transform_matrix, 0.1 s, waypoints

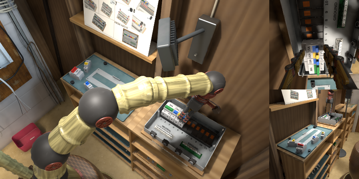R 588 -327 121, 3 17 -99, -99 10 -1, 55. Base. Camera 65 -386 919, 51 35 -79, 55 -84 -1
matrix: -0.101 -0.994 0.030 0.588 -0.980 0.105 0.168 -0.327 -0.170 -0.012 -0.985 0.121; gripper: 0.055
base: 0.000 0.000 0.000

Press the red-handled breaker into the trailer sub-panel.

matrix: -0.202 -0.971 0.127 0.562 -0.945 0.228 0.237 -0.268 -0.259 -0.072 -0.963 0.133
base: 0.000 0.001 0.000
